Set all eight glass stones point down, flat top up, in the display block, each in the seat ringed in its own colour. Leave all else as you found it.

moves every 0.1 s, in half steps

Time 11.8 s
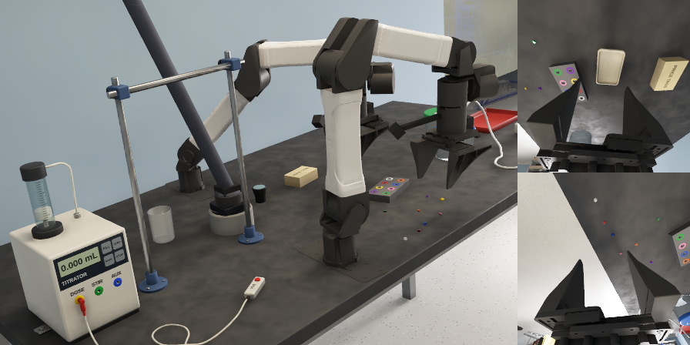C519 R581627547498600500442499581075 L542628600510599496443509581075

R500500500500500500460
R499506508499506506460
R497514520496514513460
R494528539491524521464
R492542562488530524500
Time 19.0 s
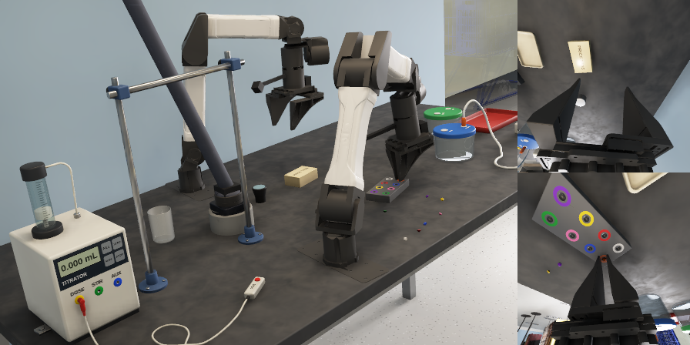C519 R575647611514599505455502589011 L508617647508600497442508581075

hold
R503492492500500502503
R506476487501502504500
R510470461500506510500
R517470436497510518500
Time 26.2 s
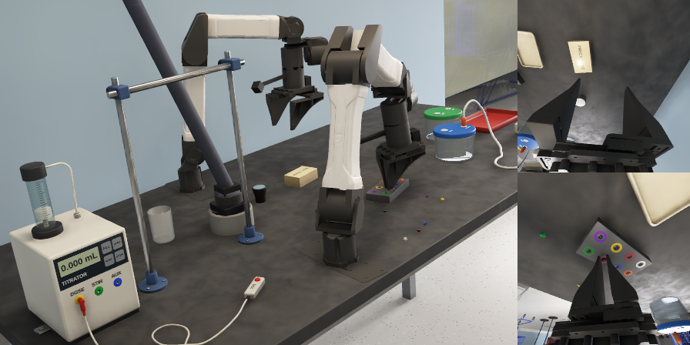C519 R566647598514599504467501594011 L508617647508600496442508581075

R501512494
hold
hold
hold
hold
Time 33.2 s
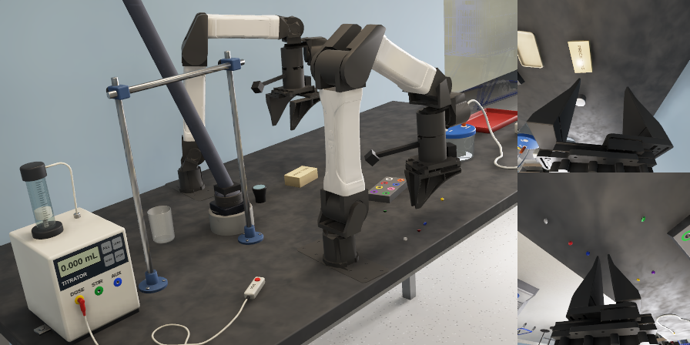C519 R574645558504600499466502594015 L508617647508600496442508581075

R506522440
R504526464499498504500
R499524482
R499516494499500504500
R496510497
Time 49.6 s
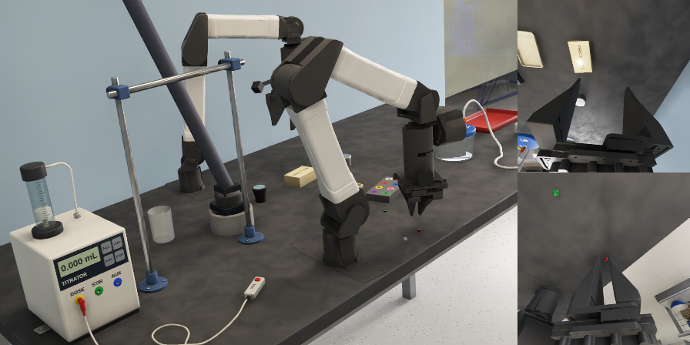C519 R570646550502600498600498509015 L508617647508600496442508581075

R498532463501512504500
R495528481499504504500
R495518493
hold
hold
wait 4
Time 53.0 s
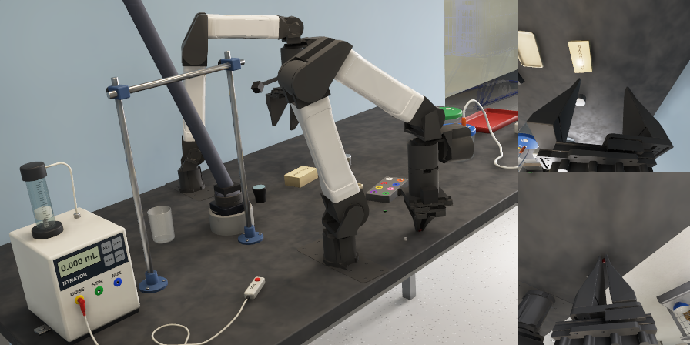C519 R571652546501600497599500510007 L508617647508600496442508581075

R490502498499500504497
hold
hold
R497486504502498502500
R500468514504494501500
R498458538507484505500
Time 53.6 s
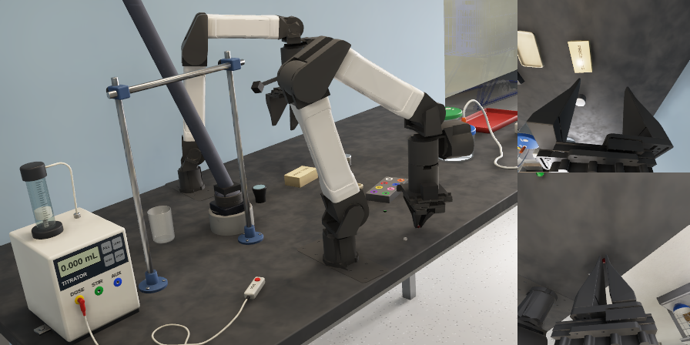C519 R570649548499600498599501513007 L508617647508600496442508581075

R493458566512472512500
R487464593517460517500
R483472613523452520500
R483482627525448518500
R484488633528450517500
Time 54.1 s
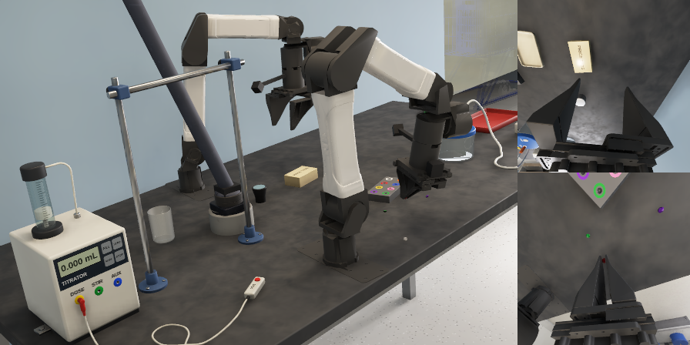C519 R568642573484598512588508547007 L508617647508600496442508581075

R484494633532450515500
R485498629532450513500
R486504623533452511500
R485508615531458509500
R486512595523470506500
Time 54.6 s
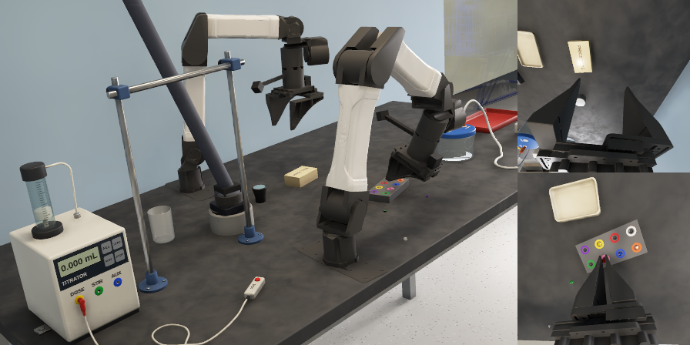C519 R564643602468591527563499577007 L508617647508600496442508581075

R488512573515480505500
R492514547
R495514528
R497510516
hold
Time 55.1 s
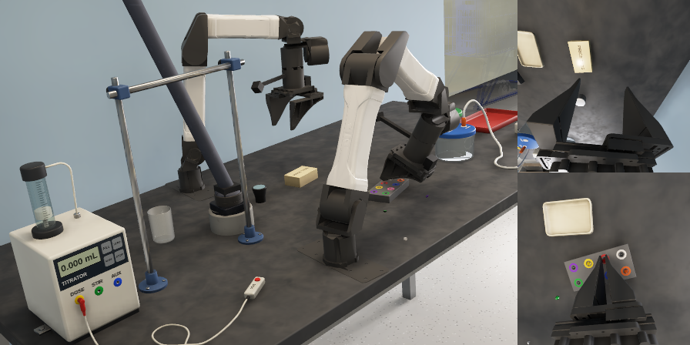C519 R563645610465589529559497581007 L508617647508600496442508581075

hold
R501500506
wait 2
R500508502502500502500
R496514497
R494516497
R494514497497500504500
hold
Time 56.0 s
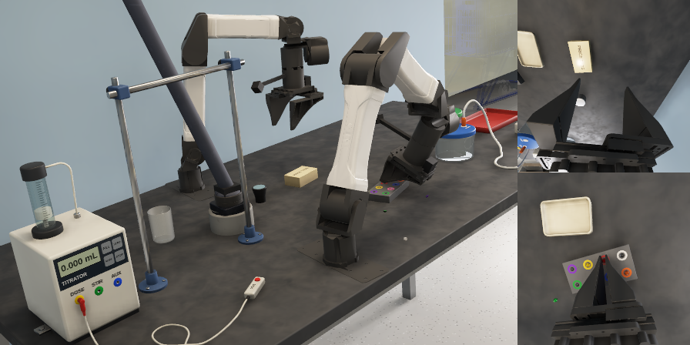C519 R563647610465589529558496581007 L508617647508600496442508581075

hold
R498506500500500502505
R498506500500500502504
hold
hold
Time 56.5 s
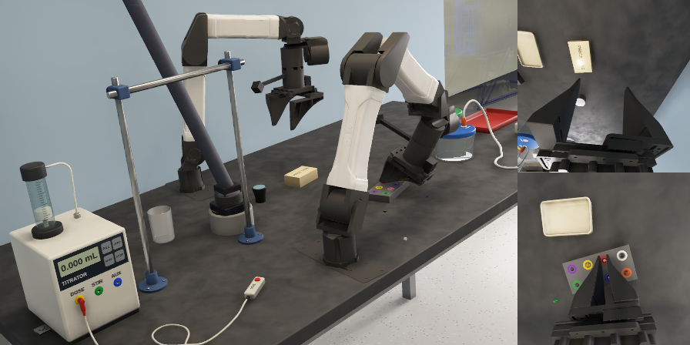C519 R563647610465589530559496581011 L508617647508600496442508581075

hold
hold
hold
hold
R502494500500498498503
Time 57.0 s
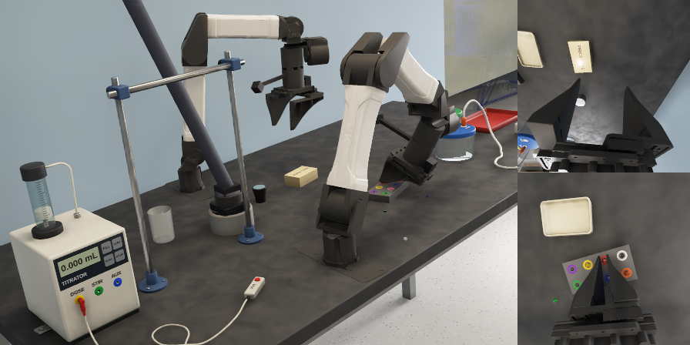C519 R563647610465589530559496581011 L508617647508600496442508581075

R508480499501494492500
R520474491501482482500
R531470483501468472500
R545476471498456463500
R557486459492448460500
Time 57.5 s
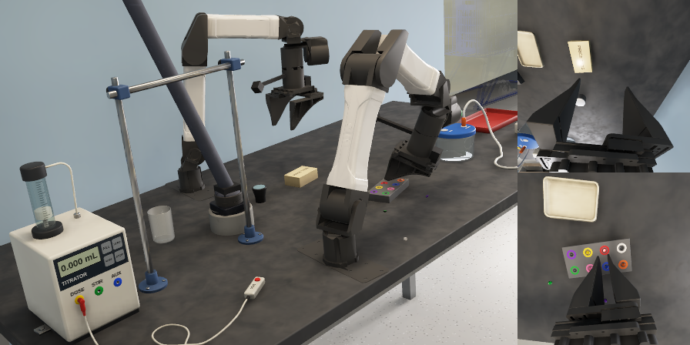C519 R567644606473594522541491591014 L508617647509600496442508581075

R563494450488444462500
R565502450486442463500
R558514455485442467500
R551522462484446471500
R543528462485460479500
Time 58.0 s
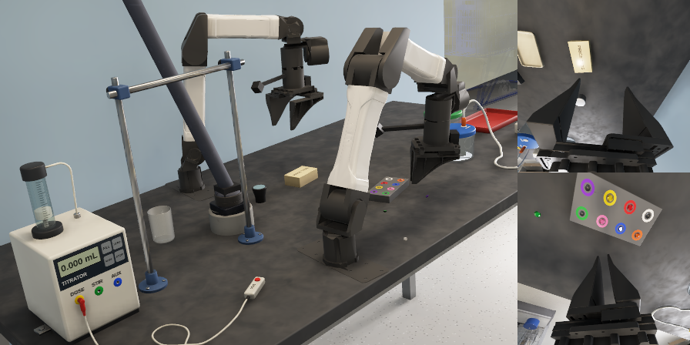C519 R581645595497600504491496600014 L508617647509600496442508581075

R534532465488476488500
R520530477493488495500
R506528487496494499500
R501520492
hold
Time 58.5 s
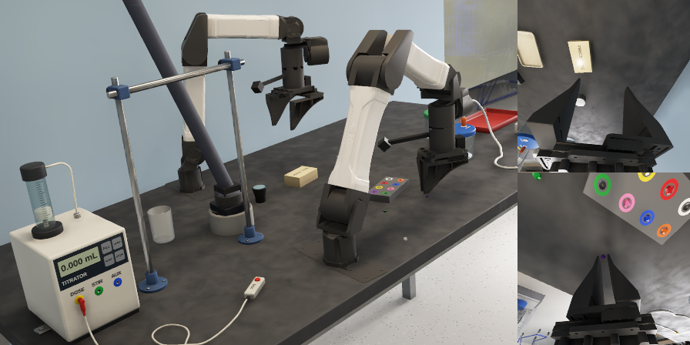C519 R585649591503600500480501598014 L508617647509600496442508581075

R499512494
hold
hold
R499510496
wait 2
R499516496
R498522498
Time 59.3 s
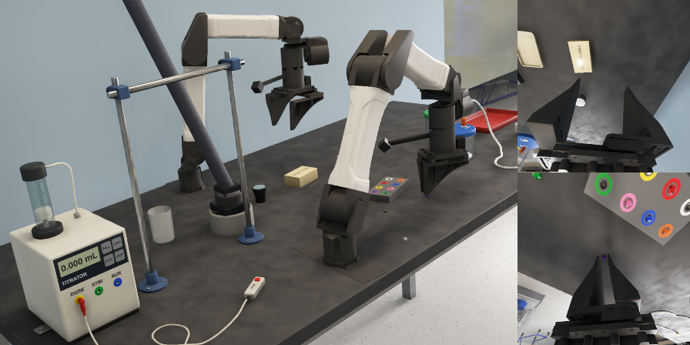C519 R585650591503600500480501598014 L508617647509600496442508581075

R498524498
R499518496
R499514496
hold
R499512496
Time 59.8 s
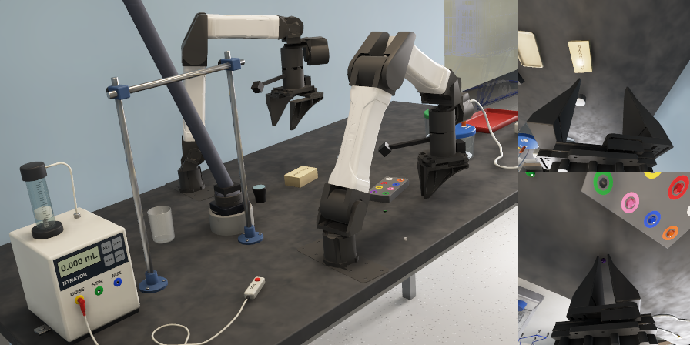C519 R585652591503600500480501598014 L508617647509600496442508581075

R497512495
hold
hold
R499508496
R498504498500500500500
hold
hold
hold
R497504495498500502500
R495504491496500501500
R497502493
R499502496498500500500
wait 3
R497502491496500501500
R498502489
R495502493
R497502495
R497502493
R497502495498500500500
hold
hold
R499502494498500500494
hold
R497502495
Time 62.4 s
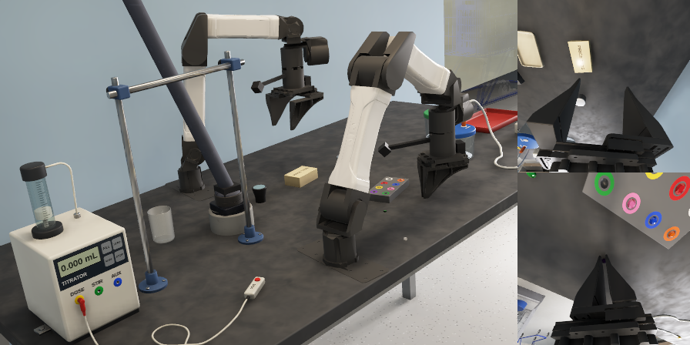C519 R585652590503600499480501598008 L508617647509600496442508581075

R497502495498500500497
hold
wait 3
R498490498500500502500
R496478499499498508500
R479462507497494518500
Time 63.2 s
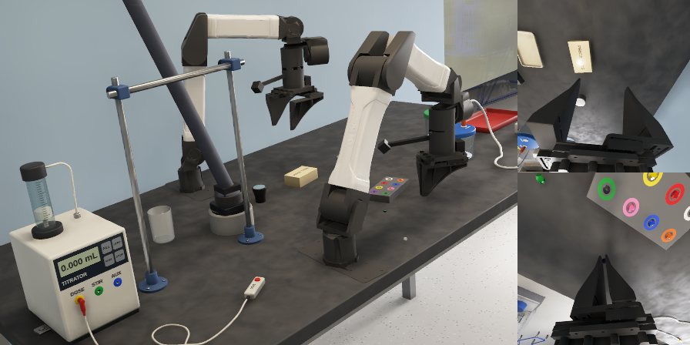C519 R584650590499600498479501598007 L508617647509600496442508581075

R461456514493490527500
R430464517490490537500
R404478519489490543500
R396490515491488545500
R406496515491488543500
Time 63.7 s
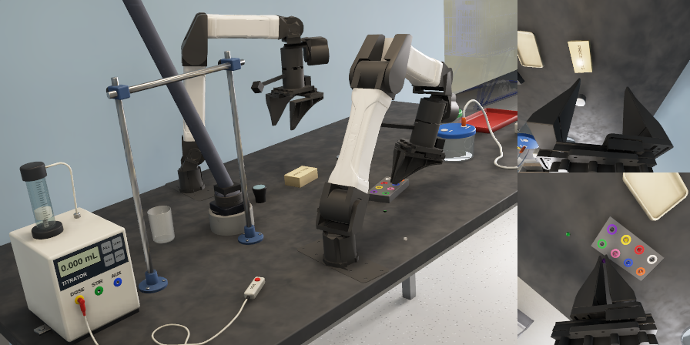C519 R565643593468594490470500596007 L508617647509600496442508581075

R423506512494492536500
R438516510496496524500
R457520505496498513500
R475520502
R488516500
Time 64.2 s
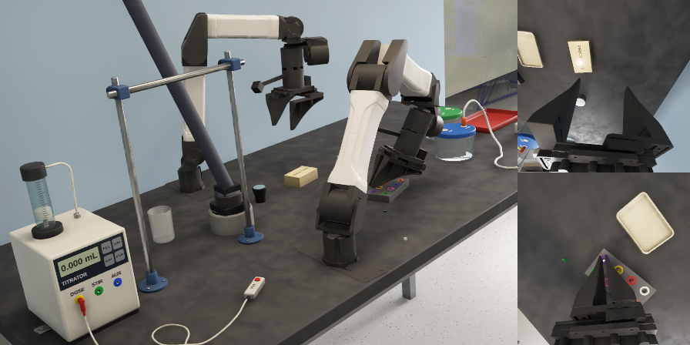C519 R554645595456589487468498595007 L508617647509600496442508581075

hold
hold
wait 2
R498514498498500502500
R501518496
R499520496498498500500
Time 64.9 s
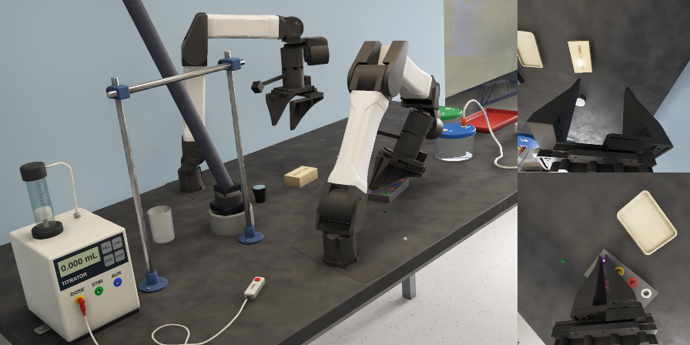C519 R554646595456589486468498595007 L508617647509600496442508581075

R498516498
hold
hold
R500508498500500502505
R500510498500500502504
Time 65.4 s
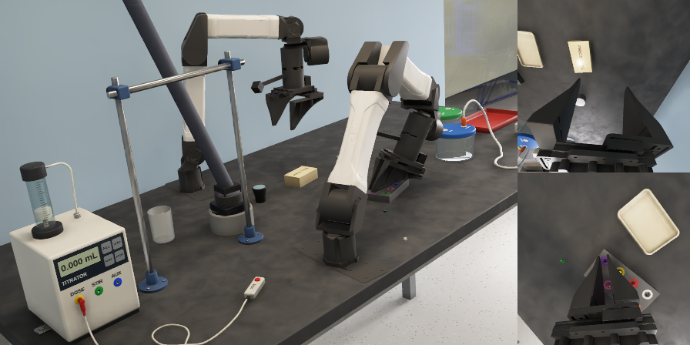C519 R554647595456589486468498595012 L508617647509600496442508581075

R498510498
hold
hold
hold
hold
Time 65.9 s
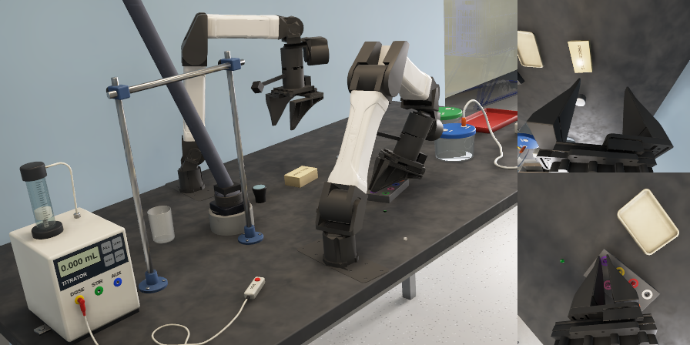C519 R554647595456589487468498595011 L508617647509600496442508581075

hold
hold
hold
hold
hold
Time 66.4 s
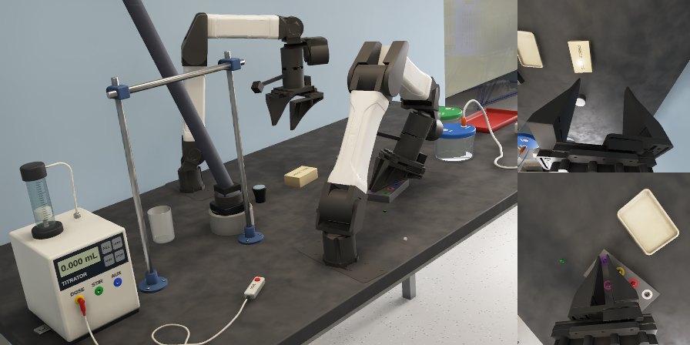C519 R554647595456589487468498595011 L508617647509600496442508581075

hold
hold
hold
hold
hold
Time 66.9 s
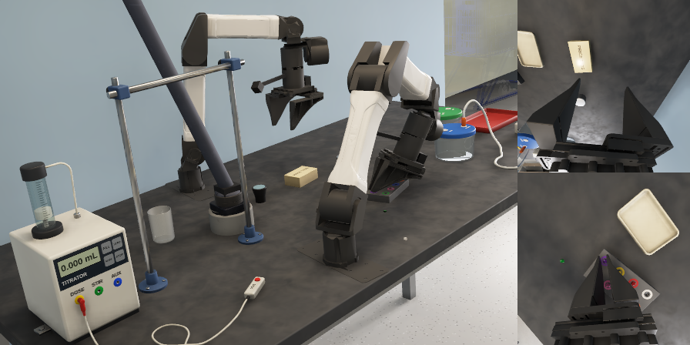C519 R554647595456589487468498595011 L508617647509600496442508581075

hold
hold
hold
hold
hold
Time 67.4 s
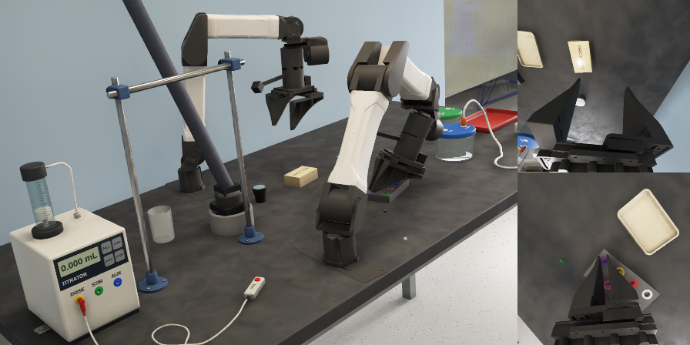C519 R554647595456589487468498595011 L508617647509600496442508581075

hold
hold
hold
hold
hold
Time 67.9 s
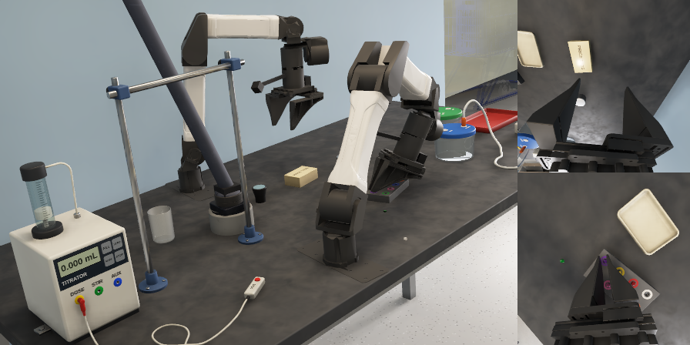C519 R554647595456589487468498595011 L508617647509600496442508581075

hold
hold
hold
hold
hold
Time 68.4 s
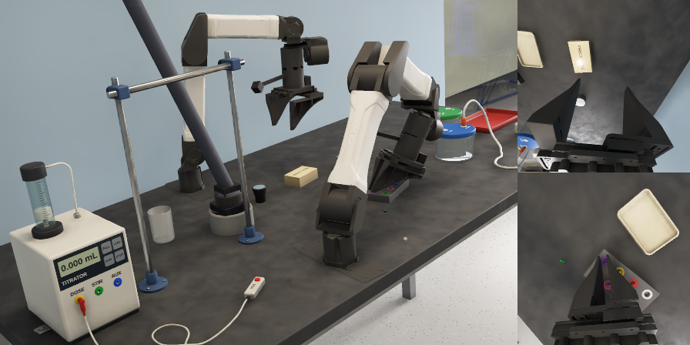C519 R554647595456589487468498595011 L508617647509600496442508581075

hold
hold
hold
hold
hold
